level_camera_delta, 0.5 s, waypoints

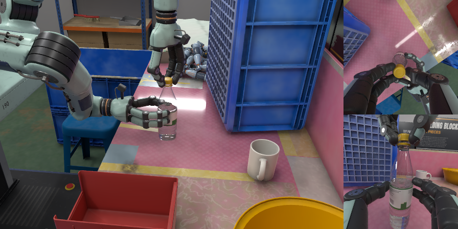R -20 510 911, 99 0 -11, -11 0 -99, 51, tips 0 -36 176, 15 37 178, -15 37 178. L -14 394 908, 0 100 0, -65 0 -76, 19, tips 0 21 176, 15 -22 178, -15 -18 178. Camera 613, 0 50 87, 100 -1 0

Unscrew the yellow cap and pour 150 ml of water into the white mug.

R500500500500500500485t500517496i500485496m500484496 L502498499500395500485t500477490i500519493m500518493
